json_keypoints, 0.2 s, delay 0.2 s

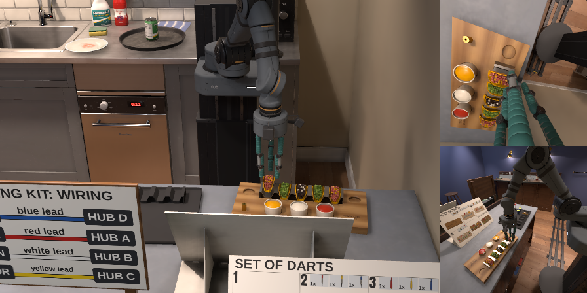R 504 177 964, 0 0 -100, -56 -83 0, 37. Base. Camera 2099 204 1917, -87 -10 -48, -10 100 -3
{"arm": {"points": [503.3, 177.0, 1083.6, 519.5, 200.9, 963.6, 487.6, 153.7, 963.5]}, "base": [0.0, 0.0, 0.000]}

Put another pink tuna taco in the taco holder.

{"arm": {"points": [503.3, 176.8, 1062.8, 519.1, 199.7, 942.9, 488.0, 154.5, 942.7]}, "base": [0.0, 0.1, 0.000]}
